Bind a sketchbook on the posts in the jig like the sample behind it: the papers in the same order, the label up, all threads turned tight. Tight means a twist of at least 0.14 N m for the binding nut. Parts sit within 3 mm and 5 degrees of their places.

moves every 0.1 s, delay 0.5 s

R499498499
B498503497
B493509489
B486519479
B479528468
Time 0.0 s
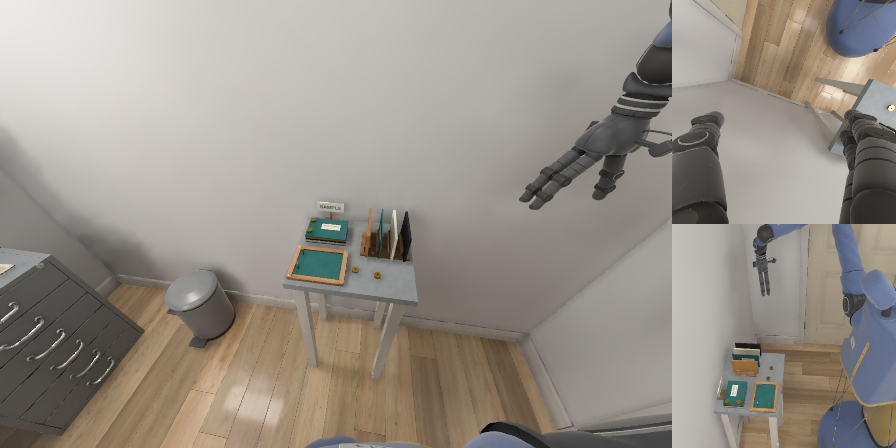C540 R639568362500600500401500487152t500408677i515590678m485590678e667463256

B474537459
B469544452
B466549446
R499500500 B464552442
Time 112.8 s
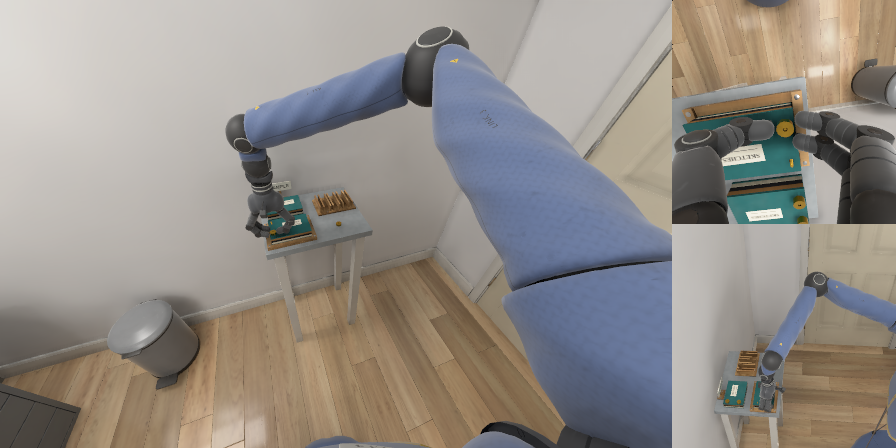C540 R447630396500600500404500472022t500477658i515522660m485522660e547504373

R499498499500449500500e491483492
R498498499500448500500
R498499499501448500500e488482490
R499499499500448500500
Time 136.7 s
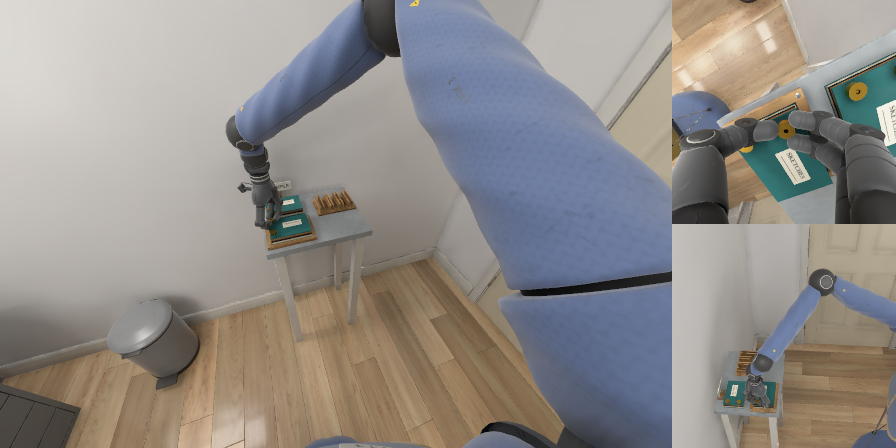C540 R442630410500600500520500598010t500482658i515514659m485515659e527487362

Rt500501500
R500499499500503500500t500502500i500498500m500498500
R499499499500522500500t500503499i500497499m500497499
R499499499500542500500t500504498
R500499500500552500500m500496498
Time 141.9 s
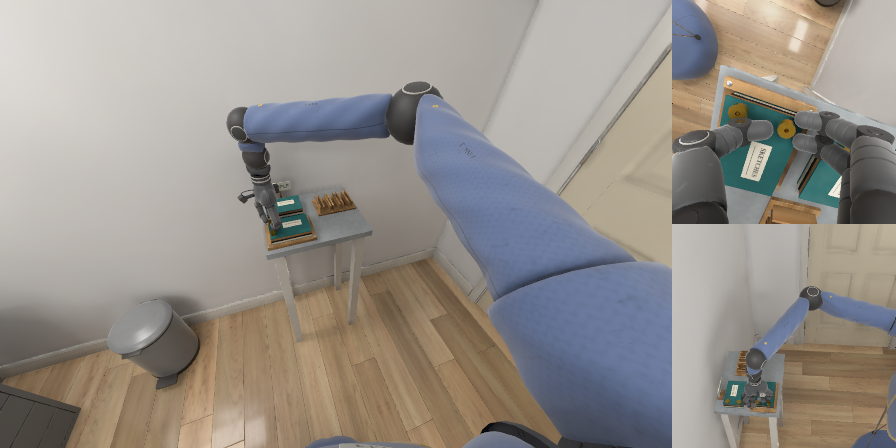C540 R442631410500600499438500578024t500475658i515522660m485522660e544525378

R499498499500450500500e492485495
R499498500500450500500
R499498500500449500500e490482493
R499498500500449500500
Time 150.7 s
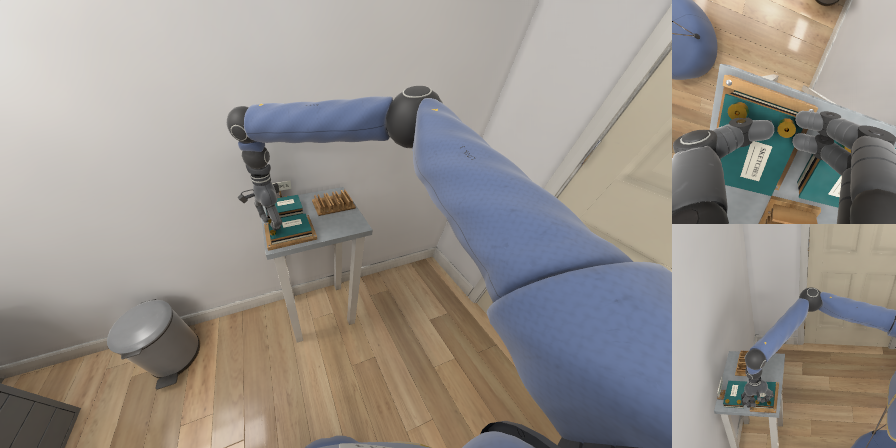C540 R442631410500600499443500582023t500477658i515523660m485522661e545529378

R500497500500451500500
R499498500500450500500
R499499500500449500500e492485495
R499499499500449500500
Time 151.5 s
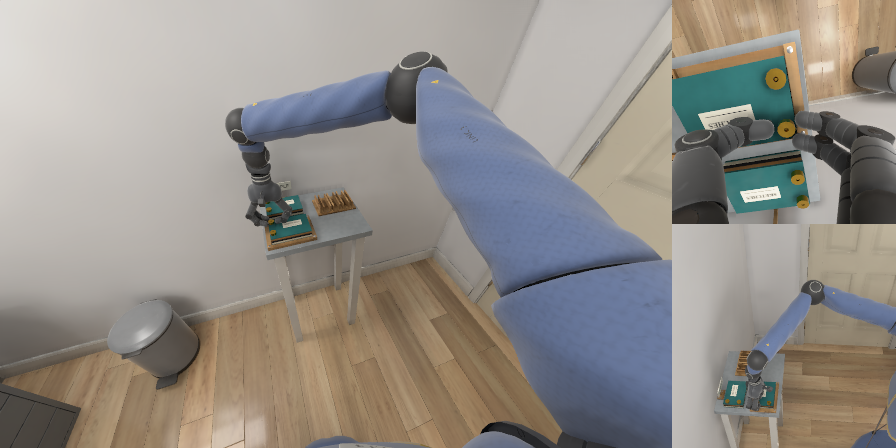C540 R442630411500600499406500465022t500477659i515522660m485521660e541513375

R499499499500454500500
R498498499500450500500
R498498499500448500500
R499499498500447500500e486481490
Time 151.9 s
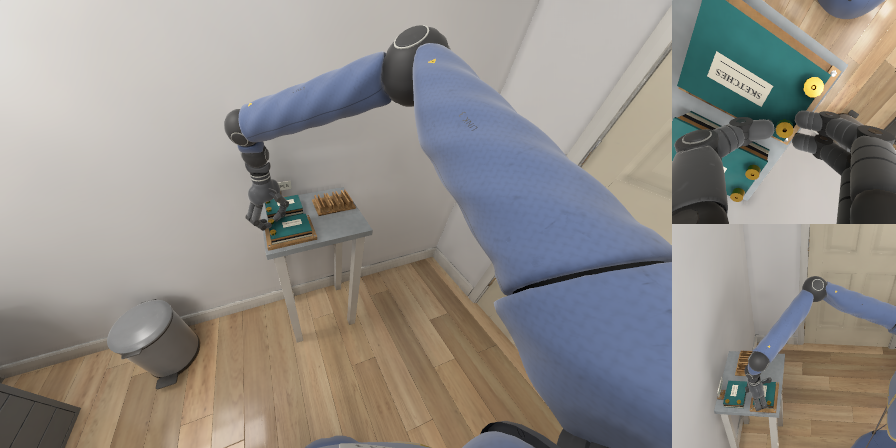C540 R442630411500600500450500413022t500477659i515522660m485521660e538505372

R499499499501446500500
R499498499501446500500
R499498498500447500500
R498498498500447500500e483482487
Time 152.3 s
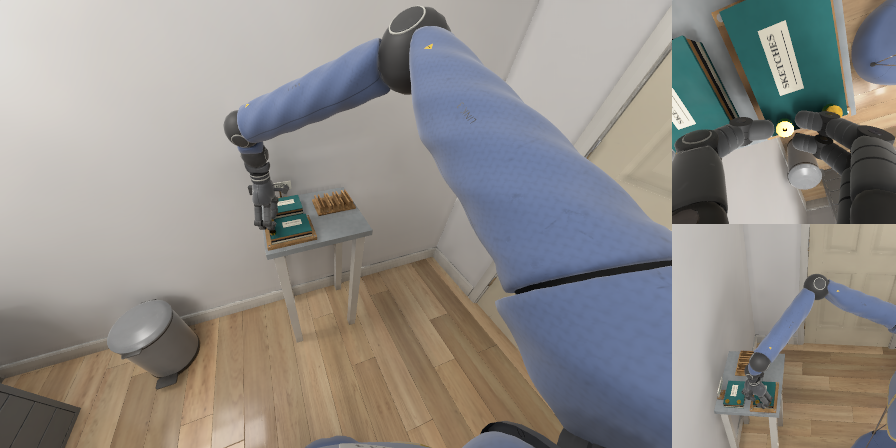C540 R442630411500600499523499403022t500477659i515522660m485521660e535499369

R499499498500446500500
R499498499501444500500
R500498499501444500500
R500499498500444500500e480484484
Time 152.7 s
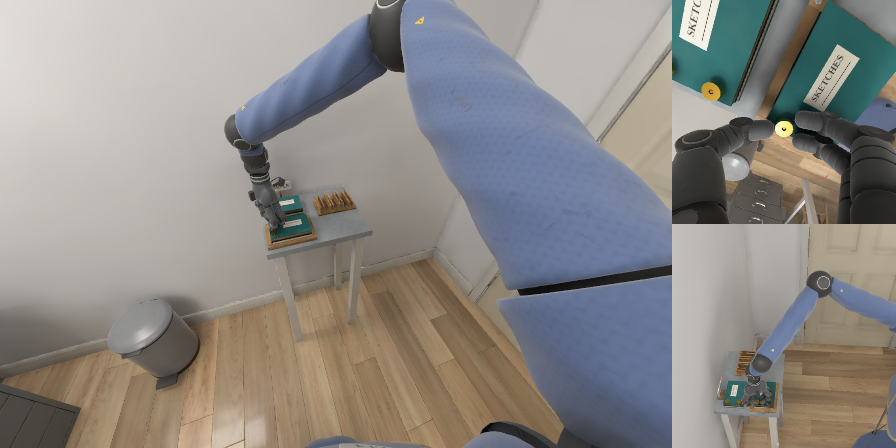C540 R442630411500600500580500441022t500477659i515522660m485521660e529489364

R500499498500444500500
R499500498500444500500
R500500499500447500500e485495491
R500500499500451500500e494501498
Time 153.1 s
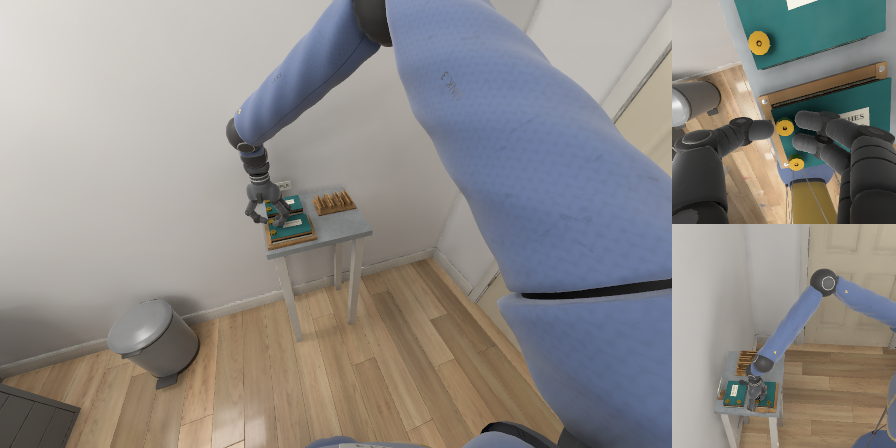C540 R442630411500600501598500519022t500477659i515522660m485521660e521481357

R500500499500462500500e500504502
R500500499500481500500
R500499499500495500500
hold
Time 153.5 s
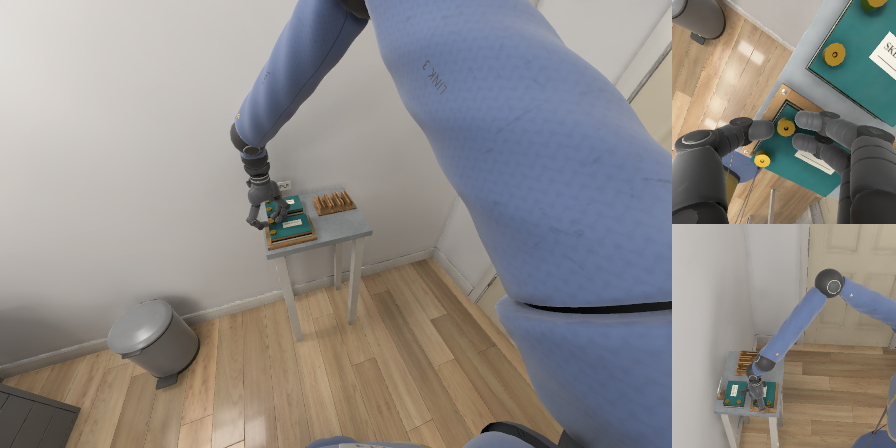C540 R442631410500600500552500585022t500477659i515522660m485521660e513474350

hold
Rt500505500i500495500m500495500
hold
Ri500495500m500495500
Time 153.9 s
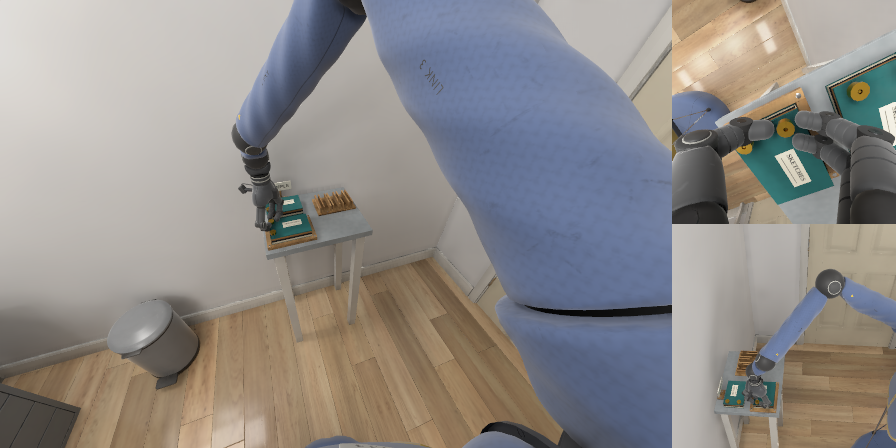C540 R442631410499600500520500598022t500477659i515522660m485521660e513474350

Rt500504500i500495500m500495500
Rt500498500i500495500m500495500
Rt500498499i500499500m500498500
Rt500502498i500499499m500499499
Rt500505498i500497498m500497498
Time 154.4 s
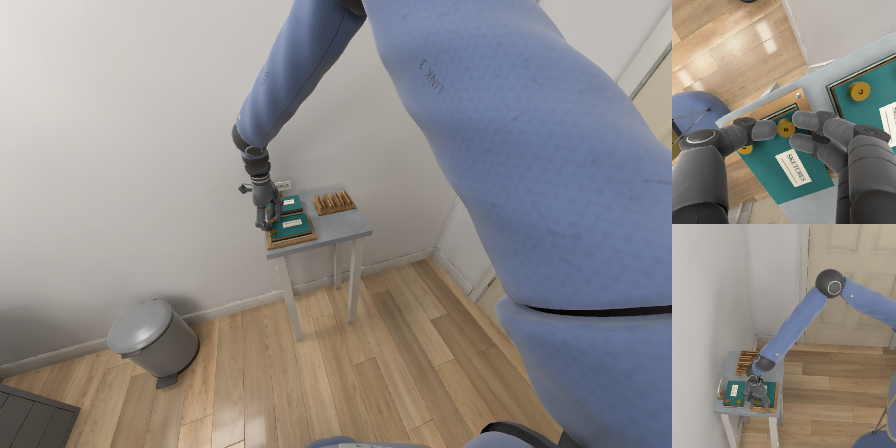C540 R442631410499600500520500598013t500481659i515517660m485517660e513474350

Rt500507497i500496497m500496497
Rt500505497
R499499499500510500500t500505498i500495498m500495498
R499499499500532500500t500505498
R499499500500550500500
R499498500500556500500
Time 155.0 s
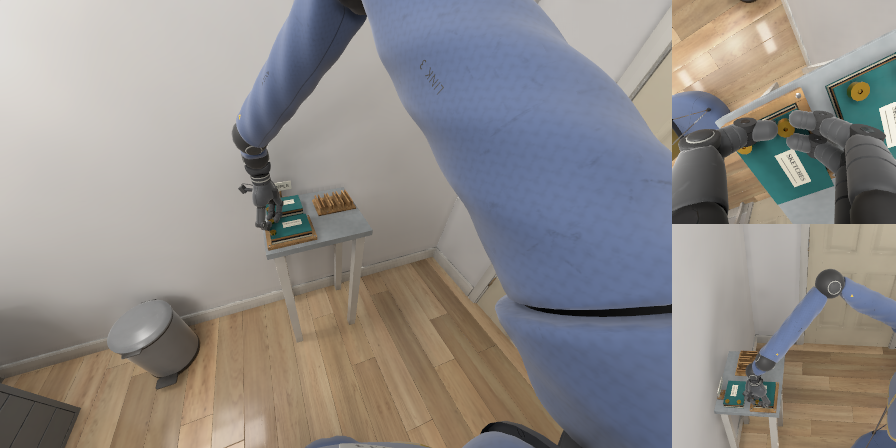C540 R442631410500600500520500598009t500482658i515515660m485514660e513474350

R500499500500556500500
R500499500501556500500
R500499499500556500500
R500499499500555500500e512523515
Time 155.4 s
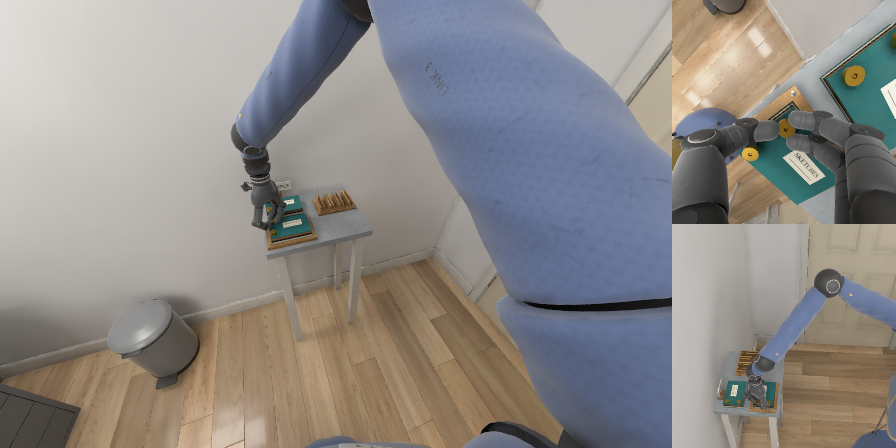C540 R442631410500600500567500575008t500483658i515514660m485513660e518478354

R500499500500554500500
R500499499500554500500
R501499499500554500500
R501499499500553500500e507522511
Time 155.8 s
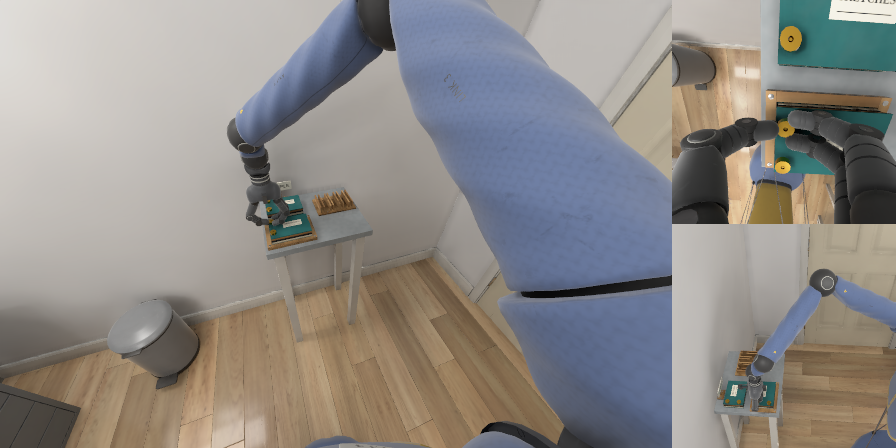C540 R442631411500600500599500511008t500482658i515514660m485513660e527486362

R501499499500553500500
R501499499500552500500
R501500499499551500500
R501500498499551500500e505523509
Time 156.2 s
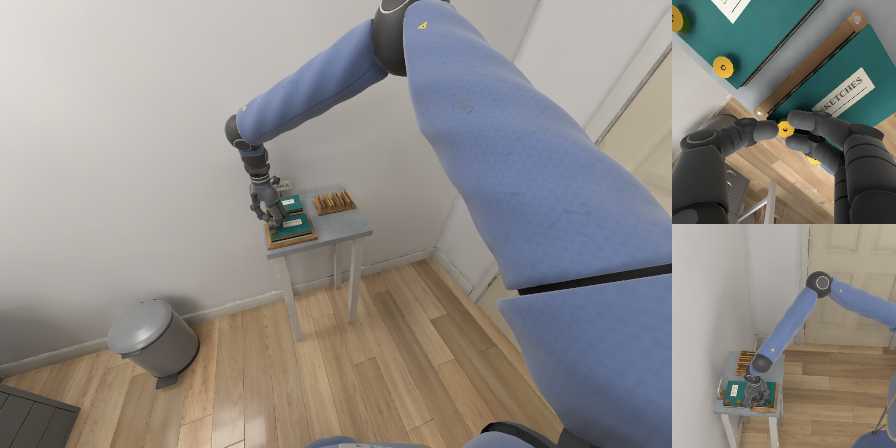C540 R442631411500600500576500435008t500482659i515513660m485513660e533496367

R501499498500551500500
R501499498500551500500
R501500497500551500500e504522507
R501500497500551500500
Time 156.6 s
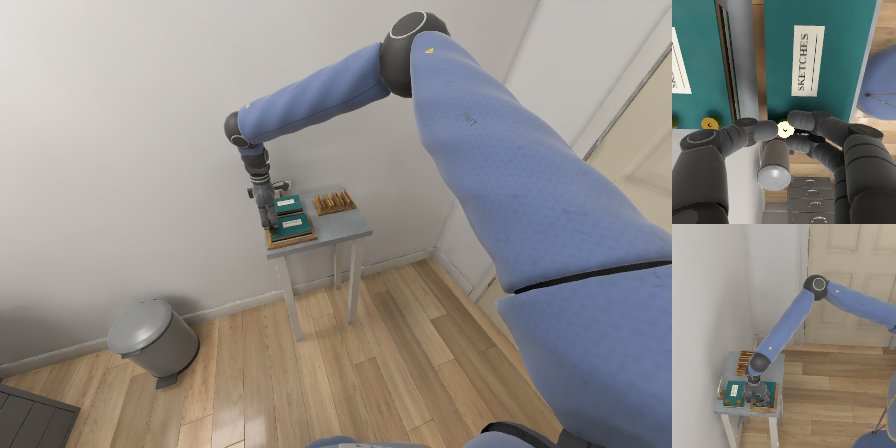C540 R442631411500600500509500400008t500482659i515513659m485513660e538505372

R500500497500551500500
R500500497500551500500e502520505
R500500497500550500500
R499499497500549500500
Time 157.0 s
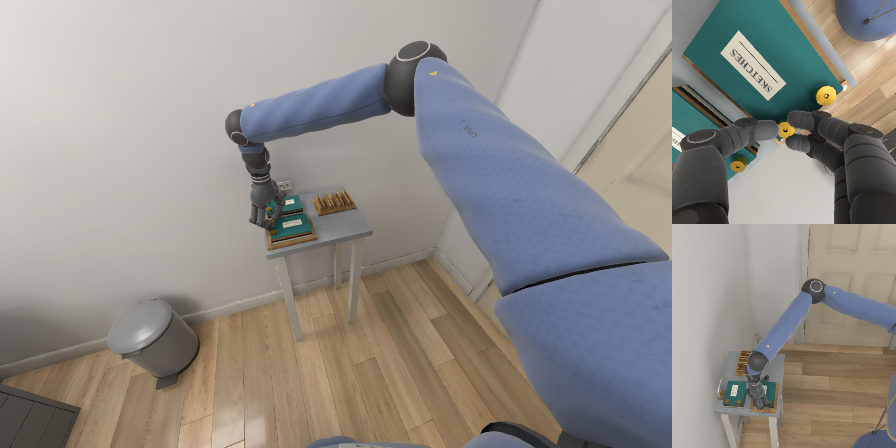C540 R442631411500600499430500429008t500482658i515513659m485513660e541513375

R499500497500549500500e502516503
R499500497500548500500
R499499497500548500500
R499500498500549500500
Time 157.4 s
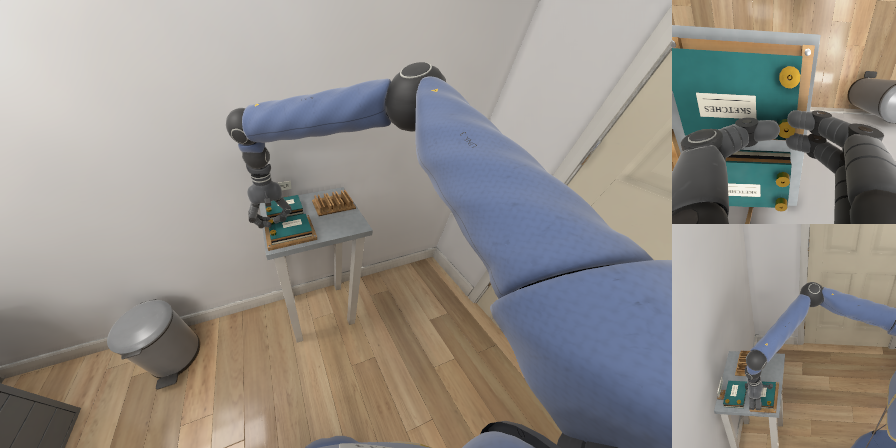C540 R442631411500600499401500487008t500483658i515514660m485514660e543521377

R499500498501540500500
R499499498501520500500
R499499499500505500500e498501500
Re498500500
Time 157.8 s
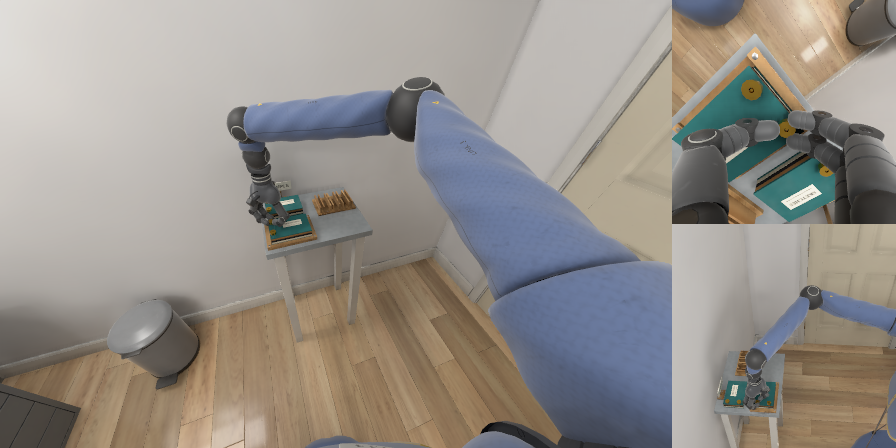C540 R442631410500600499418500557008t500484658i515514660m485514660e545527378

hold
Rt500503498i500498499m500497498
Rt500501500i500499500m500499500
Rt500499500i500501500m500501500
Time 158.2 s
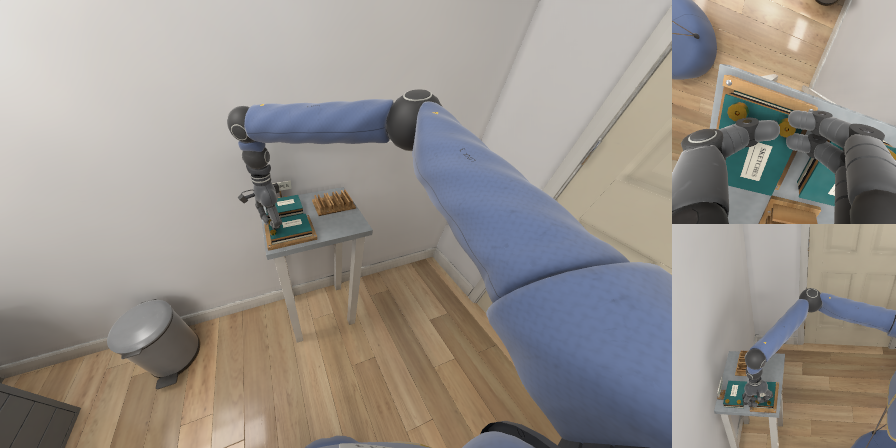C540 R442631410500600499444500583008t500483658i515514660m485514660e545531379

Rt500497500i500503500m500503500
Rt500496500i500504500m500504500
Rt500494500i500506500m500507500
Rt500496500i500505500
Rt500498500i500504500
Ri500501500m500501500
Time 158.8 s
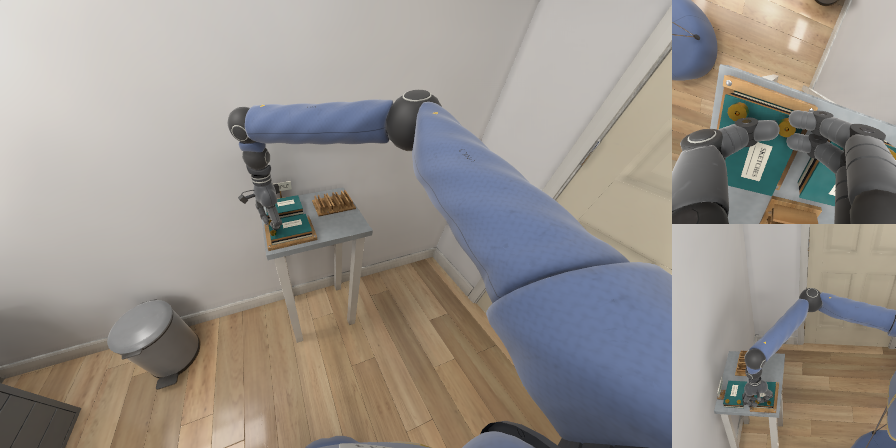C540 R442631410500600499444500583011t500482658i515516660m485515660e545531379

hold
R499498498500492500500e496486497
R499498499500474500500e494475495
R499496499501460500500
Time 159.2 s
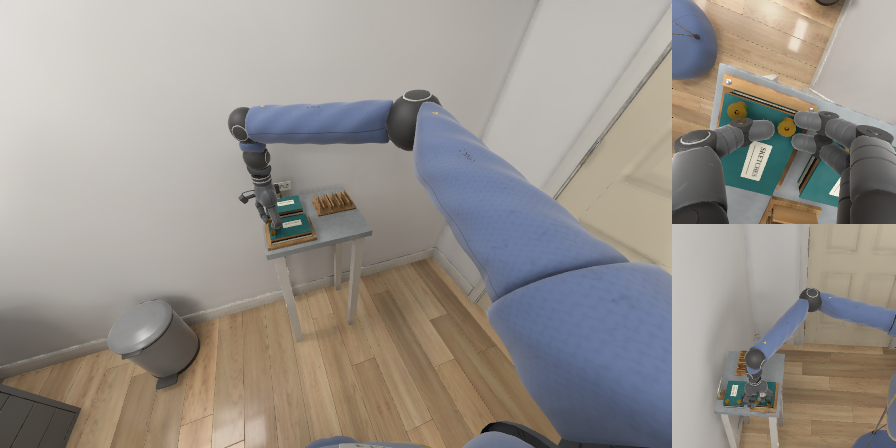C540 R442631410499600500443500582023t500477658i515522660m485522660e545531379

R500496500500454500500
R500498500500452500500e494484496
R500499500500451500500
R499498499500450500500
R499498499500449500500
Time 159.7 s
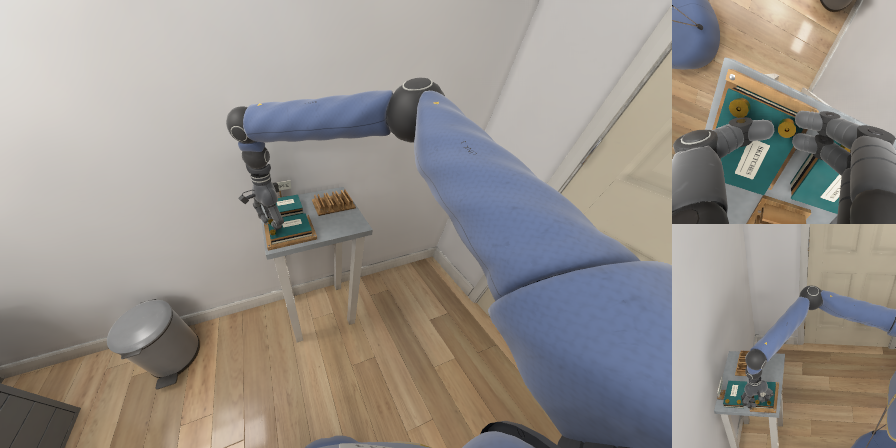C540 R442630410500600499424500565023t500477658i515522660m485522660e544522377

R499498499500449500500e491482494
R499499500501450500500
R499499500501454500500
R500499499500457499500
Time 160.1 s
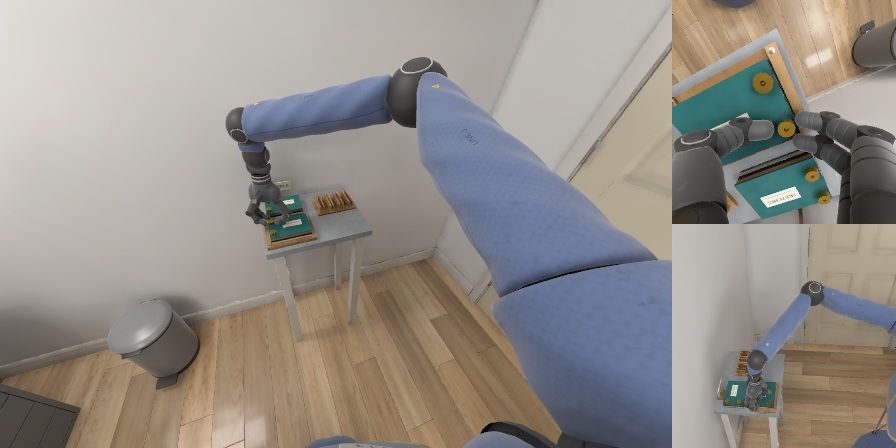C540 R442630411500600499401500490023t500477658i515522660m485522660e542515375

R499498499500456499500
R498498499500453500500
R499499499500450500500
R499498500500448500500
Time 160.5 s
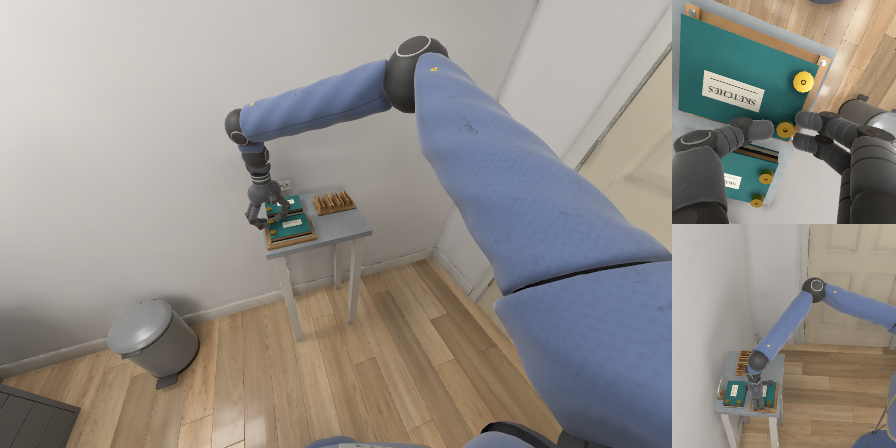C540 R442630411500600500428500431023t500477658i515522660m485522660e539507373

R498498499500447500500
R498498498500446500500
R499499498501446500500
R499498499501447500500e486481488
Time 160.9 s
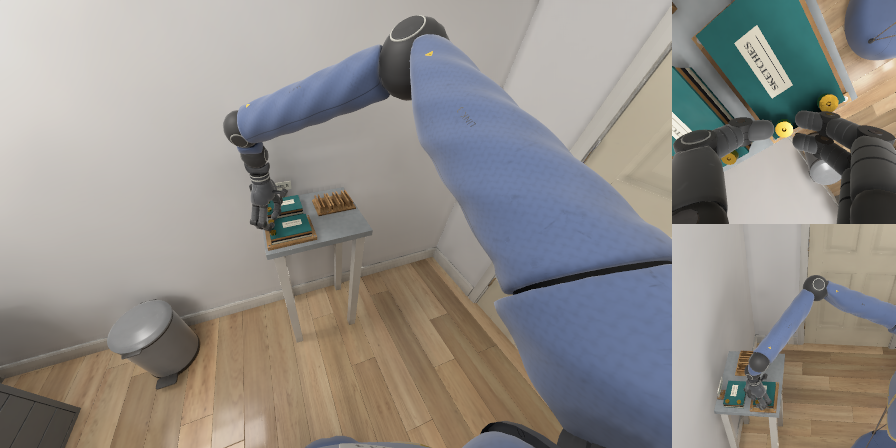C540 R442630411501600500497500400023t500477658i515522660m485522660e535501370

R499498498500447500500
R499498498500445500500
R499499498500444500500e483483486
R499499498500444500500
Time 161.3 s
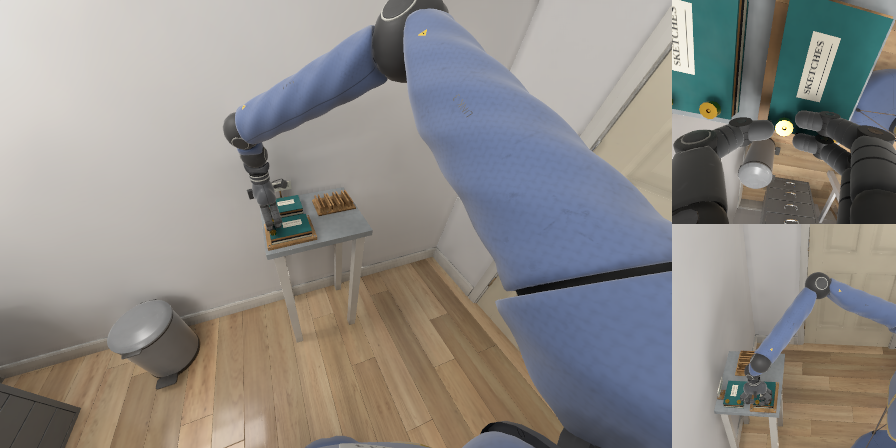C540 R442630411501600500563499422023t500477658i515522660m485522660e531492366

R499498498500444500500
R500499499500444500500e480486484
R500500499500445500500
R500500499500448500500
